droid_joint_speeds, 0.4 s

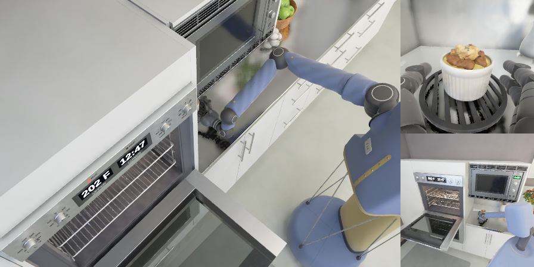R joints 71 50 -92 97 -54 -99 -110, 921 -516 975, 67 -74 -10, -74 -67 0, 130, tips 0 -78 177, 15 75 178, -15 75 178. Torso joints 736. Camera 920 697 2624, -2 -53 -85, -100 4 0

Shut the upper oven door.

[-0.38, 0.02, 0.45, 0.38, 0.21, -0.33, -0.44, 0.15, 0.000, 0.000, 0.000, 0.000, 0.000, 0.000, 0.000, 0.000, 0.000, 0.003]
